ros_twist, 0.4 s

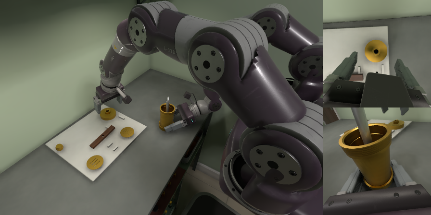R 422 -12 20, 57 73 -37, 79 -62 -1, 66. L 639 114 83, 34 -4 -94, -13 -99 -1, 94. Base. Camera 111 437 575, 46 -61 -65, -78 -63 4

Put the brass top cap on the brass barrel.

right_twist: {linear: {x: 0.000, y: 0.000, z: 0.000}, angular: {x: 0.00, y: 0.00, z: 0.00}}
right_gripper: {position: 0.056}
left_twist: {linear: {x: 0.032, y: 0.000, z: -0.063}, angular: {x: -0.02, y: 0.00, z: 0.00}}
left_gripper: {position: 0.094}
cmd_vel: {linear: {x: 0.000, y: 0.000}, angular: {z: 0.000}}
